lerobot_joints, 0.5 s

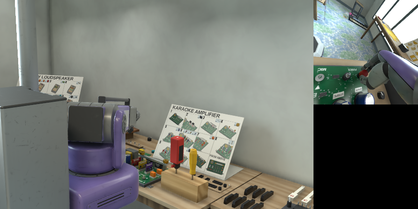R joints -38 79 203 35 -91 -110, 482 461 53, 0 -1 -100, -81 58 0, 13, tips 15 33 122, 24 60 122, 6 61 123, -9 31 76, -18 32 68. Torso joints 690. Base. Camera -525 -779 646, 72 67 -21, 68 -73 3
{"j1.pos": -37.5, "j2.pos": 78.6, "j3.pos": 202.5, "j4.pos": 35.0, "j5.pos": -90.9, "j6.pos": -109.9, "grip.pos": 14, "thumb_x.pos": 14.9, "thumb_y.pos": 32.8, "thumb_z.pos": 121.7, "index_x.pos": 23.8, "index_y.pos": 59.6, "index_z.pos": 122.3, "middle_x.pos": 5.7, "middle_y.pos": 61.3, "middle_z.pos": 123.1, "ring_x.pos": -8.5, "ring_y.pos": 31.0, "ring_z.pos": 75.8, "little_x.pos": -17.8, "little_y.pos": 31.6, "little_z.pos": 67.8, "t1.pos": 689.9, "forward.pos": 0.0, "left.pos": 0.0, "turn_left.pos": 0.0}

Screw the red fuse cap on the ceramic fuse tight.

{"j1.pos": -39.0, "j2.pos": 76.2, "j3.pos": 87.9, "j4.pos": 30.9, "j5.pos": -51.2, "j6.pos": -55.8, "grip.pos": 0, "thumb_x.pos": 17.0, "thumb_y.pos": 52.5, "thumb_z.pos": 113.3, "index_x.pos": 21.9, "index_y.pos": 48.8, "index_z.pos": 119.4, "middle_x.pos": 5.4, "middle_y.pos": 49.6, "middle_z.pos": 117.4, "ring_x.pos": -8.4, "ring_y.pos": 29.1, "ring_z.pos": 69.0, "little_x.pos": -15.5, "little_y.pos": 30.3, "little_z.pos": 59.9, "t1.pos": 689.9, "forward.pos": 0.0, "left.pos": -0.1, "turn_left.pos": 0.0}
